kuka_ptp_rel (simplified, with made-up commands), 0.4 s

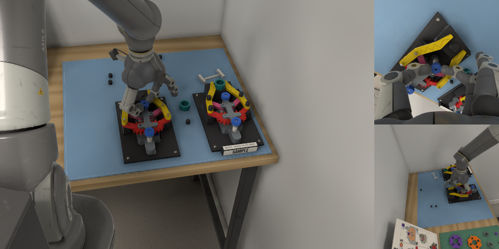R joints -18 35 -31 112 17 43 -13, 574 -67 864, 5 -2 -100, 88 -47 5, 19, tips 0 -23 157, 30 99 175, 0 19 159, -30 95 176. Torso joints 735. Base. Camera -263 -258 1658, 70 6 -71, 14 -99 5

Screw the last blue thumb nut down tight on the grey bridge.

PTP_REL {A1 -0.21, A2 0.00, A3 -0.25, A4 -0.09, A5 -0.17, A6 0.24, A7 2.17}
GRIP(24.4)
SET_thumb({thumb_x 0.0, thumb_y -8.6, thumb_z 2.5})
SET_middle({middle_x 0.0, middle_y 12.2, middle_z 4.2})
